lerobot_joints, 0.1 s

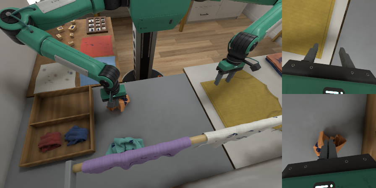R joints 89 64 -109 119 -105 71 -123, 490 -317 99, 7 -1 -100, 2 -100 1, 2. L joints 99 55 -109 122 -104 73 -107, 524 247 178, 21 1 -98, 6 -100 0, 60. Torso joints 653. Base. Camera 826 -283 719, -50 15 -85, 24 97 3
{"right_j1.pos": 88.8, "right_j2.pos": 63.7, "right_j3.pos": -109.1, "right_j4.pos": 119.1, "right_j5.pos": -104.7, "right_j6.pos": 70.7, "right_j7.pos": -122.8, "right_grip.pos": 2, "left_j1.pos": 98.7, "left_j2.pos": 55.2, "left_j3.pos": -108.7, "left_j4.pos": 122.1, "left_j5.pos": -104.1, "left_j6.pos": 73.4, "left_j7.pos": -107.3, "left_grip.pos": 54, "t1.pos": 653.0, "forward.pos": 0.0, "left.pos": 0.0, "turn_left.pos": 0.0}

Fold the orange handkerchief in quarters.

{"right_j1.pos": 93.3, "right_j2.pos": 64.3, "right_j3.pos": -109.7, "right_j4.pos": 121.8, "right_j5.pos": -103.5, "right_j6.pos": 72.2, "right_j7.pos": -118.3, "right_grip.pos": 0, "left_j1.pos": 99.6, "left_j2.pos": 57.5, "left_j3.pos": -111.0, "left_j4.pos": 125.9, "left_j5.pos": -110.5, "left_j6.pos": 69.5, "left_j7.pos": -109.6, "left_grip.pos": 57, "t1.pos": 650.7, "forward.pos": 0.0, "left.pos": 0.0, "turn_left.pos": 0.0}
